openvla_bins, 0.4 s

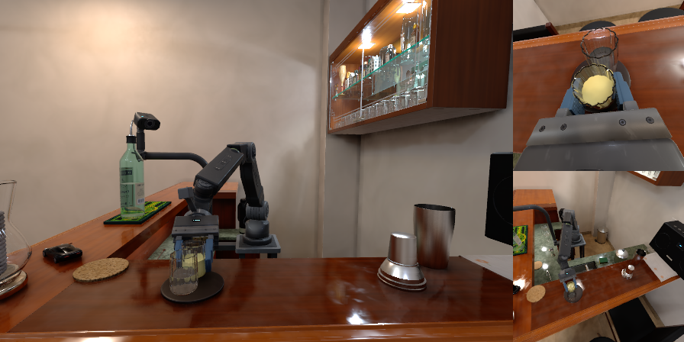R -123 178 479, 12 54 -83, -99 0 -14, 45. Camera 245, 1 -100 -6

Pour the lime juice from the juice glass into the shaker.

132 110 129 128 128 128 106
